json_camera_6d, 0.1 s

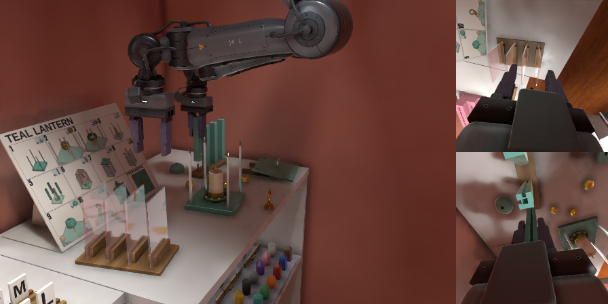R -101 -63 1453, -1 96 30, 89 14 -43, 23. L -166 -9 962, 0 95 30, 95 10 -30, 56. Base. Camera 522, 0 -96 -30
{"right": {"position": [-0.101, -0.063, 1.453], "rotation": [0.457, -0.260, 0.851, 0.889, 0.141, -0.435], "gripper": 0.023}, "left": {"position": [-0.166, -0.009, 0.962], "rotation": [0.317, -0.282, 0.905, 0.948, 0.097, -0.302], "gripper": 0.056}, "base": [0.000, 0.000, 0.000]}

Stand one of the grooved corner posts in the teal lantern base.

{"right": {"position": [-0.093, -0.105, 1.429], "rotation": [0.376, -0.278, 0.884, 0.927, 0.116, -0.358], "gripper": 0.011}, "left": {"position": [-0.165, -0.009, 0.962], "rotation": [0.317, -0.282, 0.905, 0.948, 0.098, -0.302], "gripper": 0.056}, "base": [0.000, 0.000, 0.000]}
